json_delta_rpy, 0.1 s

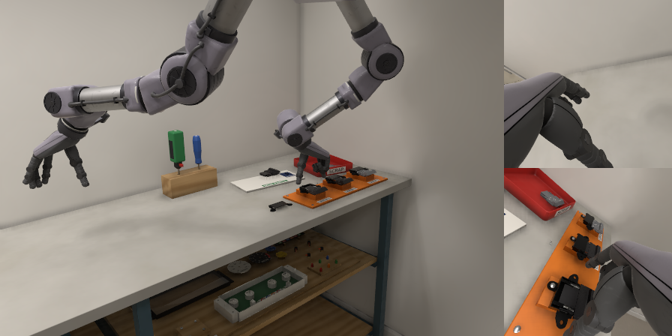R 34 -445 873, 0 0 -100, -76 -65 0, 69, tips 15 -12 123, 25 101 126, 5 44 74, -11 40 66, -27 38 59. L 623 5 996, 0 0 -100, -100 0 0, 96, tips 15 12 123, 26 -105 124, 5 -106 125, -16 -106 122, -40 -102 103. Base. Camera -12 842 1298, 18 -94 -29, -98 -18 -3

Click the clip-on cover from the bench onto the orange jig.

{"right": {"position": {"x": 3.3, "y": 3.1, "z": 0.0}, "grip": 0.71, "thumb": {"thumb_x": -0.5, "thumb_y": 3.7, "thumb_z": 1.1}, "index": {"index_x": 0.0, "index_y": -1.9, "index_z": 0.3}}}
